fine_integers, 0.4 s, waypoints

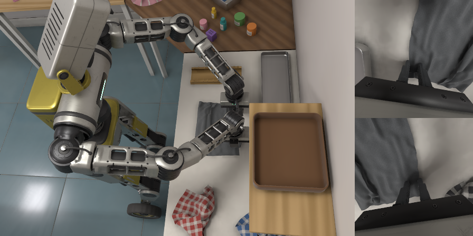R 521 -9 13, 1 0 -100, 100 0 1, 22. L 520 141 13, 2 0 -100, -100 0 -2, 21. Base. Camera 549 -502 1222, -20 44 -88, 98 10 -17
52081,-925,1331,22164,22103,116,2195,51987,14076,1334,-22104,22185,-186,2083,0,0,0

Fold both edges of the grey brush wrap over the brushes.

51566,-945,1133,22163,22102,161,1462,51514,14184,1032,-22117,22178,-164,1381,-2,0,0
